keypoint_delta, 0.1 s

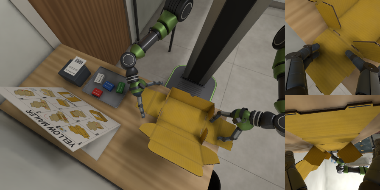R 30 641 256, 68 64 -34, 45 0 89, 126, tips 0 -103 127, 12 100 130, -12 102 129. L 322 648 107, -59 78 -21, -23 9 97, 66, tips 0 42 145, 12 -40 146, -12 -41 147. Base. Camera 670, -4 91 41, 100 5 0

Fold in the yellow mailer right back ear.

R527516484499500500499499500t500500501i500502498m500500500 L498513503503503503505500494t500505501i500500500m500499500 B500500500
